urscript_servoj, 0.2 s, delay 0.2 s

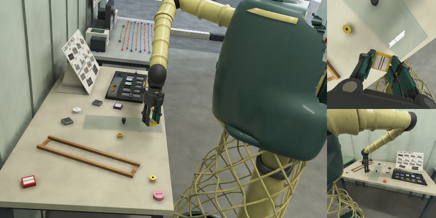R joints 98 14 53 127 -107 -56 -35, 444 60 96, 0 2 -100, -49 -87 -1, 43. Torso joints 840. Base. Camera -60 1178 835, 33 -81 -48, -89 -44 13
servoj([1.7061, 0.2449, 0.9188, 2.2100, -1.8641, -0.9860, -0.6175])
rq_move(157)
set_torso([0.840])
set_base([0.000, 0.000, 0.0000])

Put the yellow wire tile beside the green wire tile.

servoj([1.7155, 0.4393, 0.9045, 2.1664, -1.8382, -0.9757, -0.4029])
rq_move(184)
set_base([0.000, 0.000, 0.0002])
